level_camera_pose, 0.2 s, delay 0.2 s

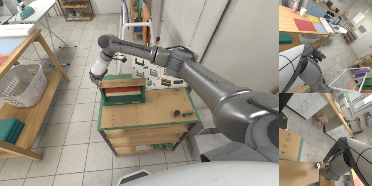R -236 527 502, -33 92 19, -46 1 -89, 8, tips 16 34 134, 16 68 136, 7 47 80, -11 44 71. L -384 111 365, 48 39 79, 86 -37 -34, 104, tips 9 10 133, 25 -112 135, 6 -113 135, -11 -113 131. Base. Head -17 52. Camera 755, 0 79 62, 100 0 0
R441632376467592519454501411008t500500500i500500500m500500500r500500500 L404528341548539579586463466104t500500500i500500500m500500500r500500500 B500500500 E500500

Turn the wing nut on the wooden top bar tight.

R440636375455589506486500401007r500499499 L404528341548539578586463466104
